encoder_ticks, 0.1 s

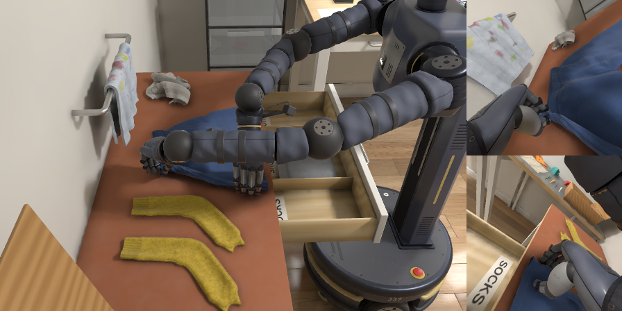R joints 78 -18 -85 48 94 -55 -30, 505 277 767, 0 2 -100, 1 100 2, 40, tips 15 19 125, 21 74 126, 4 74 125, -13 75 122, -28 77 109. L joints 76 25 -66 31 112 -61 -65, 745 220 775, 11 -17 -98, -54 82 -20, 0, tips 15 -38 123, 21 -50 125, 4 -47 125, -13 -47 122, -28 -49 110. Torso joints 533. Base. Camera 573 1121 1550, -1 -77 -63, -100 1 0
2934,1844,1086,2590,3112,1425,1701,40,15,19,125,21,74,126,4,74,125,-13,75,122,-28,77,109,2909,2331,1295,2395,3318,1351,1303,0,15,-38,123,21,-50,125,4,-47,125,-13,-47,122,-28,-49,110,533,0,0,2048

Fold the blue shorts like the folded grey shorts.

2931,1843,1086,2586,3112,1426,1698,39,15,22,125,21,71,126,4,72,125,-13,72,122,-28,74,109,2910,2329,1295,2391,3318,1350,1301,0,21,-75,102,17,-25,112,6,-36,119,-13,-47,122,-28,-49,110,533,0,0,2048
